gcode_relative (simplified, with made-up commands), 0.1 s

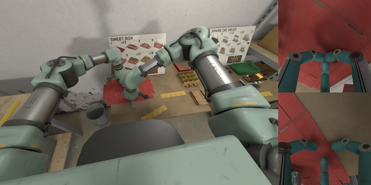R 440 -25 856, 16 0 -99, -48 87 -8, 33, tips 0 -25 132, 21 12 133, -21 12 132. L 575 10 860, -15 -15 -98, 49 85 -20, 0, tips 0 9 133, 6 -3 134, -7 -2 134. Base. Head -10 53. Camera 100 -13 1394, 59 -10 -80, -17 -99 0

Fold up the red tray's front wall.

T1 G91 G1 X0.0 Y0.0 Z0.0 A0.0 B0.0 C0.0 S33.1
T2 G91 G1 X-0.6 Y0.5 Z-7.3 A-0.2 B0.1 C0.0 S0.0
